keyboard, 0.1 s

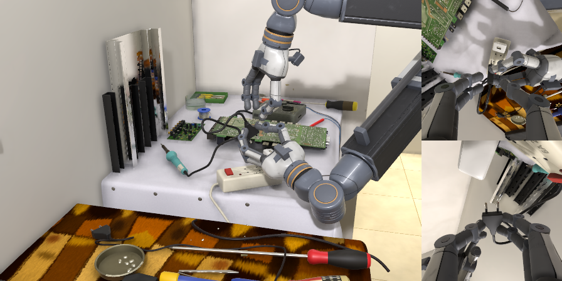R 84 348 887, -50 -28 82, -82 46 -34, 21, tips 0 -19 143, 12 24 146, -12 15 144. L 94 293 886, -22 96 15, 42 23 -88, 28, tips 0 23 145, 12 -22 146, -12 -22 146. Camera 489, -1 38 92, 100 3 0

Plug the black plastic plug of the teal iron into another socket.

R> x14 L> a1 f5 w2
